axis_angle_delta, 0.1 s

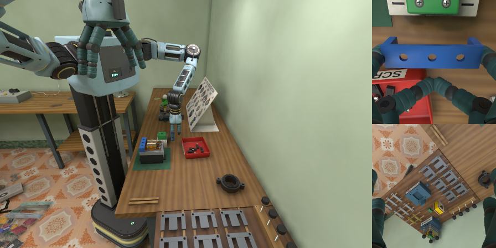R 400 -299 507, 0 0 -100, 18 98 0, 112, tips 19 -66 131, 19 66 131, -19 66 132, -19 -66 131. L 326 138 60, 1 0 -100, -49 87 0, 82, tips 18 47 131, 19 -51 131, -19 -5 124, -19 5 124. Base. Camera 721 -604 582, -36 80 -48, 91 42 3

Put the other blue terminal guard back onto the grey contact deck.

right position: 0.0 0.0 0.0; thumb: 0.0 0.0 0.0; ring: 0.0 0.1 0.0
left position: 0.1 0.0 0.3; rotation: 0.51 0.86 0.12 0.1; gripper: 6.7; thumb: 0.0 -4.6 -1.2; index: 0.0 6.7 -2.6; middle: 0.0 2.6 -2.0; ring: 0.0 -2.6 -2.0
base: 0.0 0.0 0.0
